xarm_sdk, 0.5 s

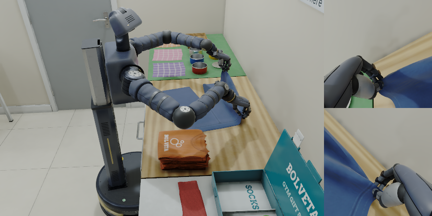R 611 -284 188, 13 0 -99, 99 2 13, 2, tips 17 44 121, 22 61 125, 5 60 125, -13 56 122, -28 58 109. L 684 144 236, 12 1 -99, -99 -3 -12, 0, tips 17 -44 122, 21 -59 126, 4 -57 124, -12 -52 122, -27 -54 110. Base. Camera 20 -1412 1052, 13 82 -55, 98 -18 -5
right.set_servo_cartesian([610.8, -284.3, 188.5, 172.8, 0.4, 91.2])
right.set_gripper_position(17)
right.move_thumb(17.2, 44.0, 121.3)
right.move_index(22.0, 61.4, 125.4)
right.move_middle(4.6, 60.3, 125.0)
right.move_ring(-12.8, 55.7, 121.8)
right.move_little(-27.6, 57.6, 109.2)
left.set_servo_cartesian([684.4, 143.6, 235.7, -173.1, 0.2, -88.5])
left.set_gripper_position(0)
left.move_thumb(16.8, -43.6, 121.9)
left.move_index(20.8, -59.0, 125.5)
left.move_middle(4.4, -57.2, 124.5)
left.move_ring(-12.4, -52.2, 122.0)
left.move_little(-27.4, -54.4, 109.5)
base.move(0.0, 0.0, 0.0)

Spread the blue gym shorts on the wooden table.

right.set_servo_cartesian([588.0, -284.3, 206.9, 169.5, 0.3, 91.8])
right.set_gripper_position(0)
right.move_thumb(19.2, 67.2, 109.1)
right.move_index(20.3, 43.6, 118.6)
right.move_middle(4.6, 51.8, 121.1)
right.move_ring(-12.7, 55.7, 121.7)
right.move_little(-27.6, 57.5, 109.2)
left.set_servo_cartesian([636.4, 142.4, 275.9, -169.2, -0.1, -88.1])
left.move_thumb(19.4, -68.0, 108.8)
left.move_index(19.7, -40.5, 118.0)
left.move_middle(4.7, -49.0, 120.6)
left.move_ring(-12.4, -52.4, 121.9)
left.move_little(-27.3, -54.7, 109.5)
base.move(0.1, 0.0, 0.0)
